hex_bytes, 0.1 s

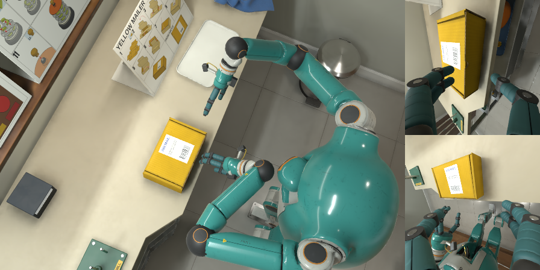R 153 1360 604, -24 86 -45, 40 51 76, 106, tips 0 -62 145, 12 61 147, -12 61 146. L 157 1462 405, -65 71 27, 66 70 -27, 67, tips 0 43 146, 12 -41 147, -12 -42 147. Base. Camera 2390, 8 94 33, 100 -9 0

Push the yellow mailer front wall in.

7F98157F180080080024C8008008008008008008008008007DC7D57DE8008008006728008148008007F18008007EE800800800800
